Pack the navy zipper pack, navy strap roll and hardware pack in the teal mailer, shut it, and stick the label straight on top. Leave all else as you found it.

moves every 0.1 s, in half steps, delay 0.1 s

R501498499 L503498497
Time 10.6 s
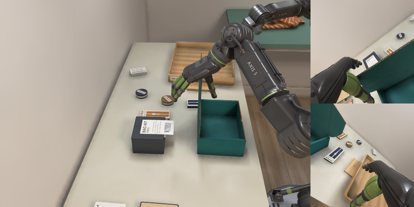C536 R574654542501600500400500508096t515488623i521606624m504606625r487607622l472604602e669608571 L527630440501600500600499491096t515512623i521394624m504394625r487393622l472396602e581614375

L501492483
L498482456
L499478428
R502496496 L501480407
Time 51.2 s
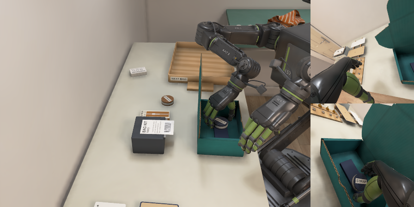C536 R556679467500600500409500460070t515504624i522589626m504590626r488589621l472592608e551625549 L569643403500600500592500540096t515512623i521394624m504394625r487393622l472396602e653630385

R501440504t500494500i499506500m500506500r500507500l500505498
R504414504t500483499i500516499m500517500r500515500l500511495
R507400507500502500500l500511495e511446506
R517400525500504500500r500508500l500508496e514440515
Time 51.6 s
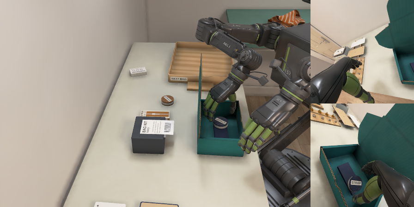C536 R556665467500600500408500460094t515492624i521602625m504601626r488600622l472599605e552617550 L569643403500600500592500540096t515512623i521394624m504394625r487393622l472396602e653630385

R532410544r500504500
R546428561500502500500
R554442573e515452549
R556456582500502500500e520446560
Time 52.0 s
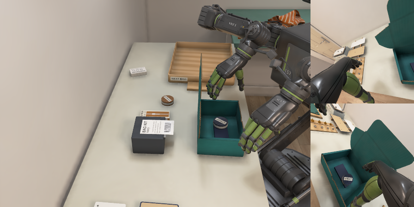C536 R562649476500600500408500462096t515488623i521605624m504606626r488606622l472604602e554609556 L569643403500600500592500540096t515512623i521394624m504394625r487393622l472396602e653630385

R552464588e527446570
R533472595501504499500e526460587
R509476601e521488600
R478482600500502497500e515520608
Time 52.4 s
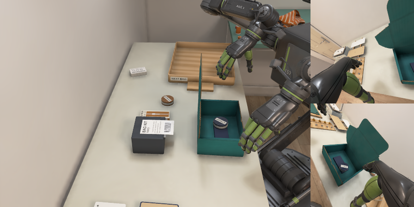C536 R572640497499600500407499464096t515488623i521605624m504606626r488607622l472605602e560598577 L569643403500600500592500540096t515512623i521394624m504394625r487393622l472396602e653630385

R452488593500502497500e513540608
R432494582501502499500e516548597
R421496573e519550586
R415500565500504500500e520548572
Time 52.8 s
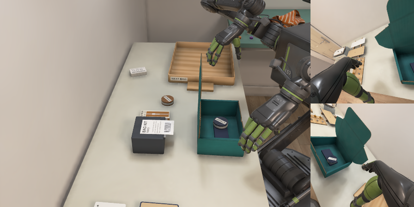C536 R560638516500600500406500465096t515488623i521605624m504606626r488607622l472605602e563608599 L569643404500600500592500540096t515512623i521394624m504394625r487393622l472396602e653630385

R413502562
R411506560
R411508557501502501500
R411510557500504503500
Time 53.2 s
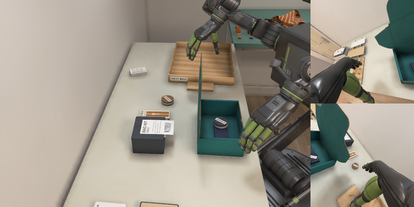C536 R543639528501600500406501467096t515488623i521605624m504606626r488607622l472605602e567616609 L569642404500600500592500540096t515512623i521394624m504394625r487393622l472396602e653630385

R413514559
R416518559500502500500
R417522557500504500500
R416524556
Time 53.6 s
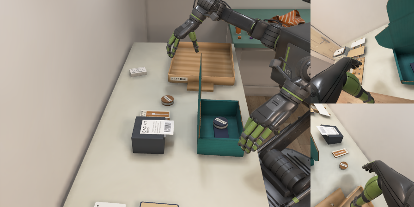C536 R521643542501600500405501469096t515488623i521605624m504606626r488607622l472605602e571624616 L569642404500600500592500540096t515512623i521394624m504394625r487393622l472396602e653630385

R417526557500502503500
R418530556500502503500
R420534558500504503500
R421536556
